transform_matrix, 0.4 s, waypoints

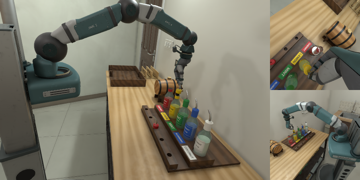R 658 -174 255, -26 -54 -80, 34 72 -60, 0, tips 16 38 124, 17 55 125, 6 45 63. Base. Camera -22 -701 540, 53 75 -39, 83 -55 8
matrix: -0.903 0.341 -0.262 0.658 0.430 0.722 -0.542 -0.174 0.004 -0.602 -0.798 0.255; gripper: 0.000; thumb: 0.016 0.038 0.124; index: 0.017 0.055 0.125; middle: 0.006 0.045 0.063
base: 0.000 0.000 0.000

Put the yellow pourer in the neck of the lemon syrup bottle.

matrix: -0.907 0.340 -0.250 0.656 0.422 0.724 -0.546 -0.167 -0.004 -0.601 -0.799 0.239; thumb: 0.018 0.047 0.122; index: 0.018 0.047 0.122
